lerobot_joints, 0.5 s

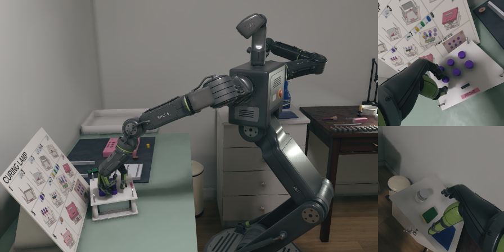R joints 85 130 -64 125 82 -76 39, 219 -568 257, 2 -1 -100, 74 -67 2, 96, tips 15 -12 123, 21 106 124, 4 106 125, -13 107 122, -28 104 102. L joints 48 111 -75 89 93 -40 29, 274 681 90, -10 -11 -99, -72 -68 15, 21, tips 15 -27 124, 23 -58 122, 7 -67 125, -10 -40 66, -21 -39 59. Torso joints 381. Base. Camera -469 1526 661, 45 -84 -31, -88 -47 -2
{"right_j1.pos": 85.0, "right_j2.pos": 129.9, "right_j3.pos": -63.8, "right_j4.pos": 124.9, "right_j5.pos": 82.0, "right_j6.pos": -76.2, "right_j7.pos": 39.4, "right_grip.pos": 100, "right_thumb_x.pos": 15.0, "right_thumb_y.pos": -12.1, "right_thumb_z.pos": 123.1, "right_index_x.pos": 21.1, "right_index_y.pos": 105.7, "right_index_z.pos": 124.2, "right_middle_x.pos": 4.0, "right_middle_y.pos": 106.3, "right_middle_z.pos": 125.3, "right_ring_x.pos": -12.5, "right_ring_y.pos": 106.7, "right_ring_z.pos": 121.6, "right_little_x.pos": -28.2, "right_little_y.pos": 104.4, "right_little_z.pos": 102.2, "left_j1.pos": 47.7, "left_j2.pos": 111.5, "left_j3.pos": -74.9, "left_j4.pos": 89.2, "left_j5.pos": 92.6, "left_j6.pos": -39.7, "left_j7.pos": 28.6, "left_grip.pos": 22, "left_thumb_x.pos": 15.2, "left_thumb_y.pos": -26.6, "left_thumb_z.pos": 124.2, "left_index_x.pos": 22.8, "left_index_y.pos": -58.1, "left_index_z.pos": 121.6, "left_middle_x.pos": 6.7, "left_middle_y.pos": -66.8, "left_middle_z.pos": 125.2, "left_ring_x.pos": -9.5, "left_ring_y.pos": -39.8, "left_ring_z.pos": 65.7, "left_little_x.pos": -20.9, "left_little_y.pos": -38.9, "left_little_z.pos": 59.4, "t1.pos": 381.2, "forward.pos": 0.0, "left.pos": 0.0, "turn_left.pos": 0.0}

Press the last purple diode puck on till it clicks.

{"right_j1.pos": 84.9, "right_j2.pos": 129.7, "right_j3.pos": -63.4, "right_j4.pos": 124.4, "right_j5.pos": 82.3, "right_j6.pos": -76.5, "right_j7.pos": 39.1, "right_grip.pos": 100, "right_thumb_x.pos": 14.9, "right_thumb_y.pos": -12.0, "right_thumb_z.pos": 123.1, "right_index_x.pos": 21.1, "right_index_y.pos": 105.6, "right_index_z.pos": 124.3, "right_middle_x.pos": 3.9, "right_middle_y.pos": 106.3, "right_middle_z.pos": 125.3, "right_ring_x.pos": -12.6, "right_ring_y.pos": 106.7, "right_ring_z.pos": 121.6, "right_little_x.pos": -28.2, "right_little_y.pos": 104.3, "right_little_z.pos": 102.2, "left_j1.pos": 49.1, "left_j2.pos": 113.3, "left_j3.pos": -72.7, "left_j4.pos": 91.6, "left_j5.pos": 92.0, "left_j6.pos": -44.9, "left_j7.pos": 28.8, "left_grip.pos": 35, "left_thumb_x.pos": 15.0, "left_thumb_y.pos": -26.5, "left_thumb_z.pos": 124.2, "left_index_x.pos": 26.9, "left_index_y.pos": -83.4, "left_index_z.pos": 128.2, "left_middle_x.pos": 6.7, "left_middle_y.pos": -66.6, "left_middle_z.pos": 125.2, "left_ring_x.pos": -9.6, "left_ring_y.pos": -40.7, "left_ring_z.pos": 65.3, "left_little_x.pos": -20.7, "left_little_y.pos": -38.8, "left_little_z.pos": 59.4, "t1.pos": 378.8, "forward.pos": -0.1, "left.pos": -0.1, "turn_left.pos": 0.0}
